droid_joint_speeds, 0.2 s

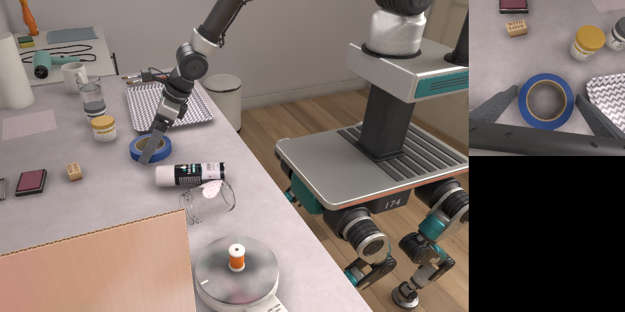R joints -3 62 -11 85 4 5 15, 705 -91 780, 47 -16 -87, -33 -95 0, 128. Torso joints 215. Camera 783 791 1326, -29 -77 -56, -93 36 -1

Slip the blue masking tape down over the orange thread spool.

[0.00, 0.00, 0.00, 0.00, 0.00, 0.00, 0.00, 0.30, 0.000]
